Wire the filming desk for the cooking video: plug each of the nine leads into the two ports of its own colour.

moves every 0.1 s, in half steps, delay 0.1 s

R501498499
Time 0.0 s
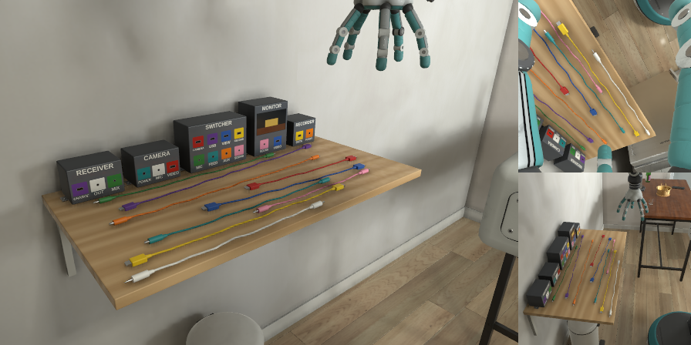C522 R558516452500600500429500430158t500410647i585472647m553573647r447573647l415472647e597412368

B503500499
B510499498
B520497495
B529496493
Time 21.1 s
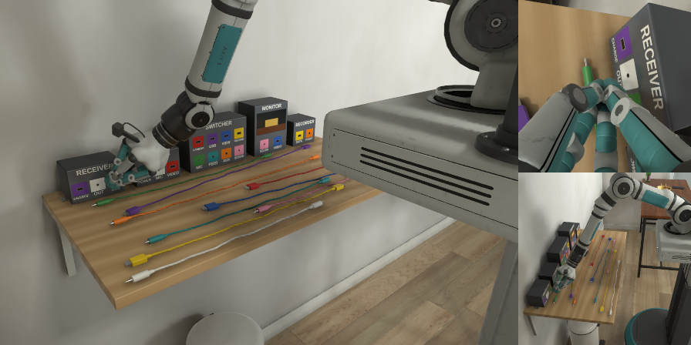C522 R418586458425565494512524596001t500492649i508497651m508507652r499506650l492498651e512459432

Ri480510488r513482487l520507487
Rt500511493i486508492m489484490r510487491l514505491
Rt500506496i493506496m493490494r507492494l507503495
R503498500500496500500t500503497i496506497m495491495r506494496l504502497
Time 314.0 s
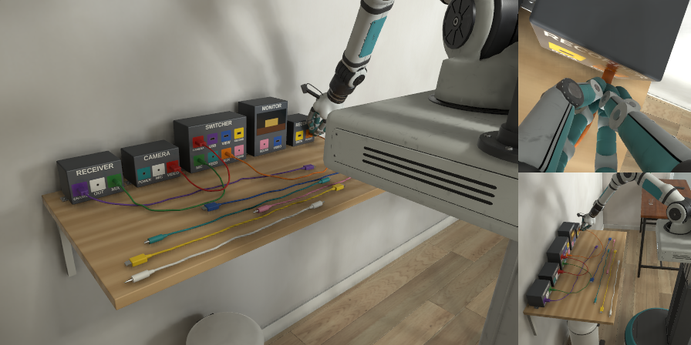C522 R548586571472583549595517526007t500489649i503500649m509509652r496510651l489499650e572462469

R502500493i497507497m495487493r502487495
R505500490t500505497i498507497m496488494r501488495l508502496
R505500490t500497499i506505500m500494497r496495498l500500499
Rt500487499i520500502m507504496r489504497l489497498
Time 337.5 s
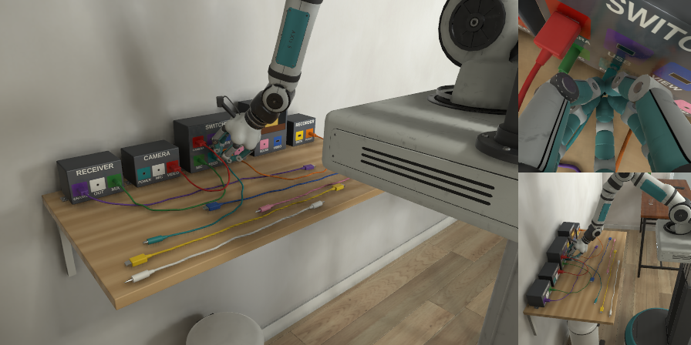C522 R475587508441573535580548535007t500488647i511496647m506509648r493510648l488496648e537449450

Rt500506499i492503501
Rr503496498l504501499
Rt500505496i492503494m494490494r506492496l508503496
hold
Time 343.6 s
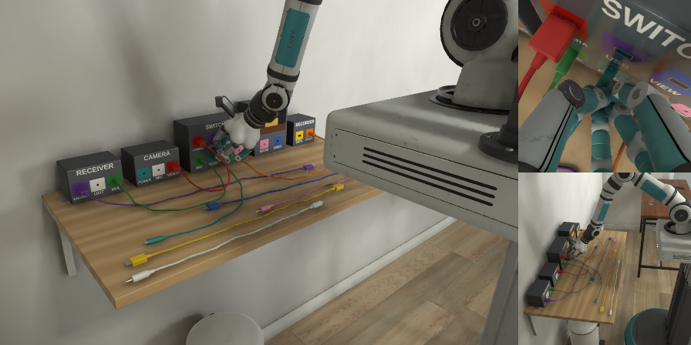C522 R474587509442574533581547536000t500498642i508502646m499505649r490505647l491490648e537450450

Rr533463442
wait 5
R496498504
R503498497t500528472i455510445m473456438r532463443l544525442
R504498496t500519483i464508463m479464458r526470461l536521460
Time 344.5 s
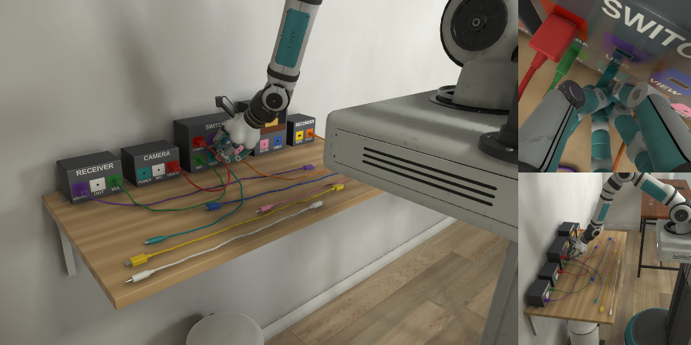C522 R474587509441574533580547536000t500499642i508502646m499506649r490505647l491490648e537450450

R502498496t500497498i489500489m495487486r510492488l512512487
Rt500481505i511493501m511509497r496511500l490506499
Rt500479506i513492502m512511498r494514501l486505500
Rm511510500r494515502
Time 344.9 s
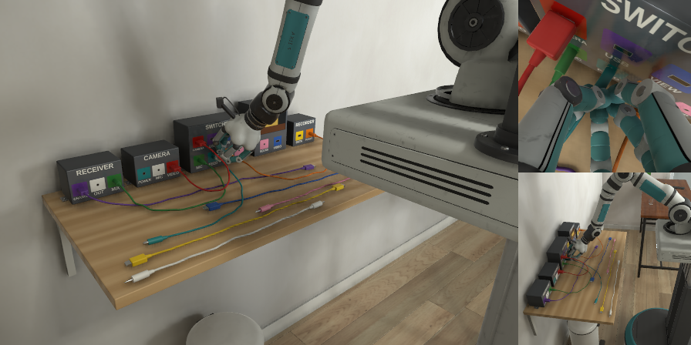C522 R474588509441573534580548536000t500497640i511502644m500509647r490505644l490489646e537450450

R503498497i506495502m508506501r498509502l494501501
Rt500498500r501504501l498500500
Rr502500500
R506498498
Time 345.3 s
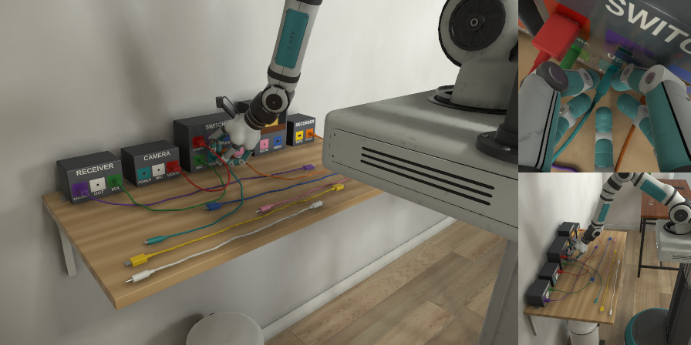C522 R474587508441573535580548536028t500478647i521494647m512518647r486519647l479493647e537450450

R506494495i500499500
R510488494
R515484490t500501500m499499500l501500500
R522474486
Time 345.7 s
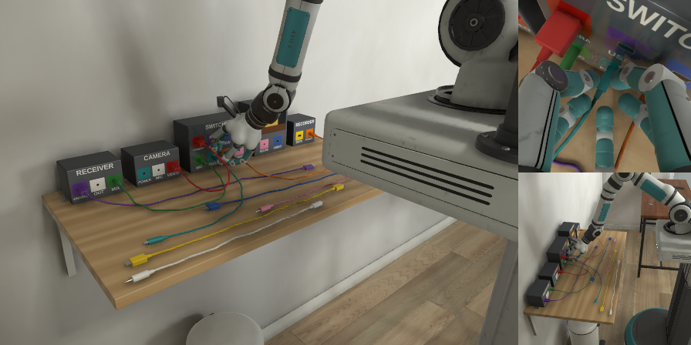C522 R475587508441573535580548535028t500478646i520493647m513518647r487518646l479493646e538449449

R524466479500498500500
R523460466503490500500
R520462450504482499500
R511468434506474498500
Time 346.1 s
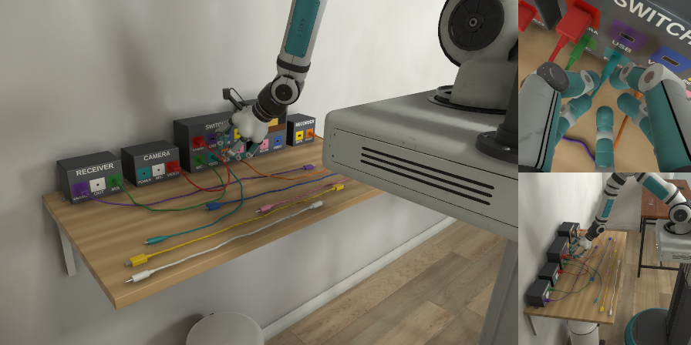C522 R480580503440573533579548538026t500479646i520493647m512517647r487518646l480493646e541442446

R499476421507466496500
R492484413510460496500
R487490413511458498500
R484496413510458499500
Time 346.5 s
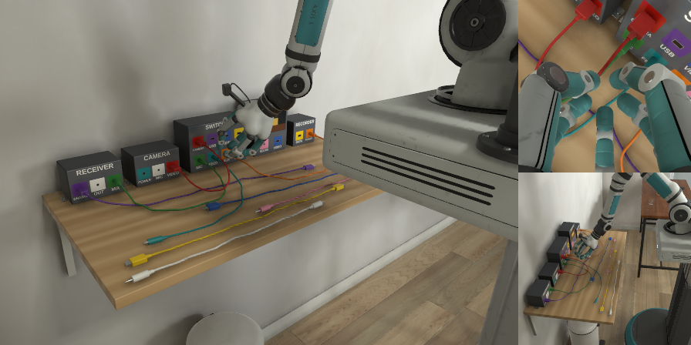C522 R480575486435573523569543559026t500479646i520493647m512517647r487518646l480493646e543435440

R482500414510456499500
R481502412510454502500
R480504414510454502500
R478506415510454505500
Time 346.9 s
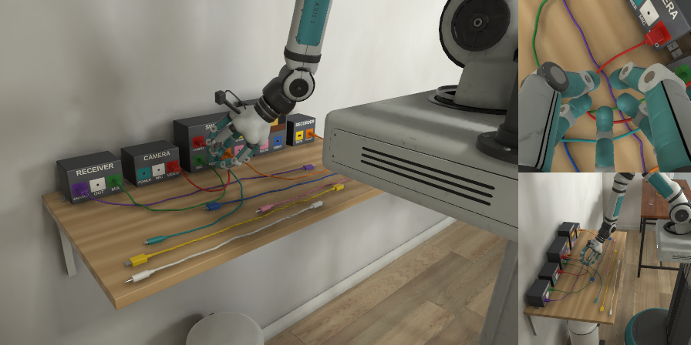C522 R476575467430572507546536581026t500479646i520493647m512517647r487518646l480493646e541434436

R477508416510454505500
R478510418508456506500
R476512419508456506500
R476516422507456507500
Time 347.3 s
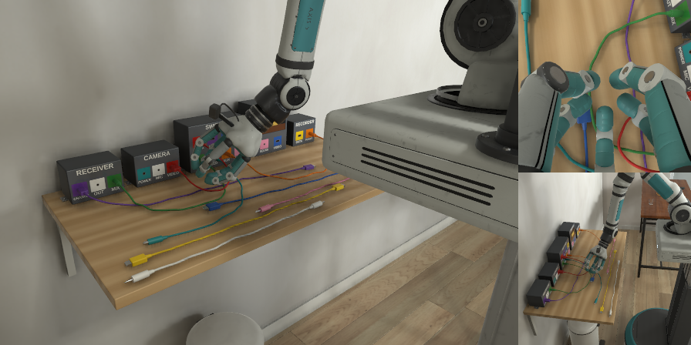C522 R471577448429569488515531594026t500479646i520493647m512517647r487518646l480493646e536436434

R475520426507458507500
R476524433505460509500r500499500
R478526439504464507500
R480524453502474506500
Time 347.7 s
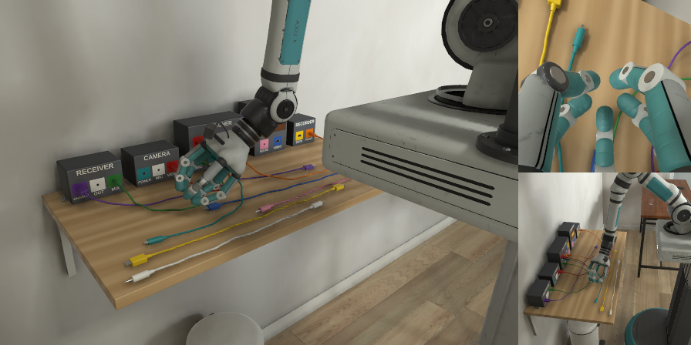C522 R465581431432567470483525595026t500479646i520493647m512517647r487518646l480493646e528441433

R486522467503482503500
R493516480501490501500
R498508491
R500502497
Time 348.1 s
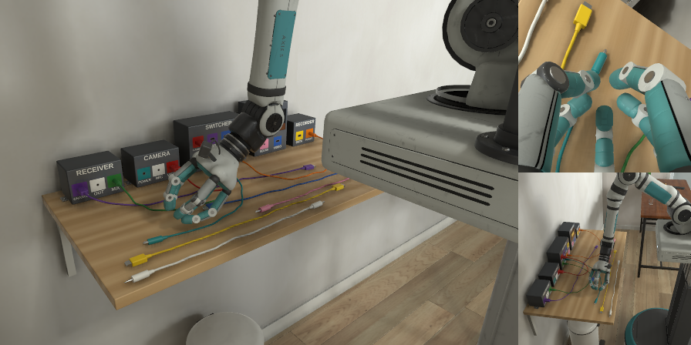C522 R462587423436566461468523592026t500479646i520493647m512517647r487517646l480493646e522446433

hold
hold
R493502493
R484508485
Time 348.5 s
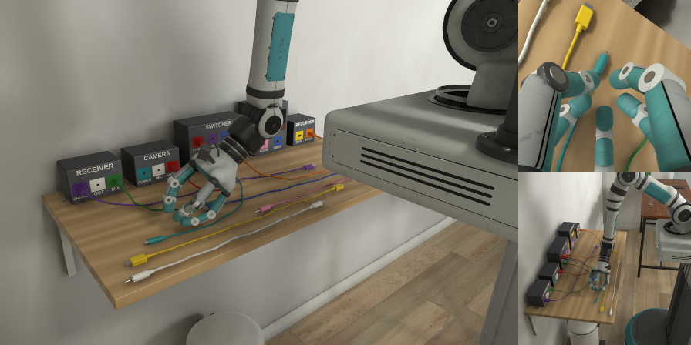C522 R461587423436566461468523592026t500479646i520493647m512517647r487517646l480493646e521447433

R477514477
R477518475
R484518482499498501500
R492516491
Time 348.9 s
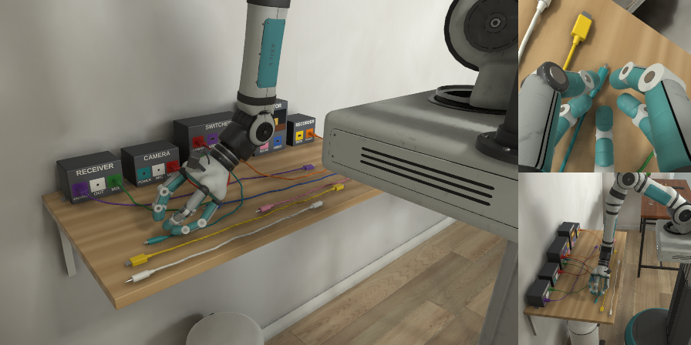C522 R456590418436566461468523592026t500479646i520493647m512517647r487517646l480493646e517450430

R499514499500500500500
R501510499t500501500i498501500m499499500r501499500l501500500
R503508497t500505500i495502500m497496500r503497500l504501500
R503508497r502497500
